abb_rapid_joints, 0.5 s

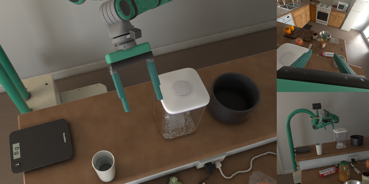R joints 39 106 66 94 111 80 -54, 137 -756 276, 7 -77 -63, -99 -13 5, 96. Camera -8 -1183 1011, 16 53 -83, 96 -29 0
MoveAbsJ [38.5,105.5,65.8,94.0,111.4,79.7,-53.7], vmax, fine, tool0;
g_MoveTo 96.2;

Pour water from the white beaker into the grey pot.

MoveAbsJ [46.1,101.4,72.1,96.4,117.0,74.5,-55.1], vmax, fine, tool0;
g_MoveTo 103.7;
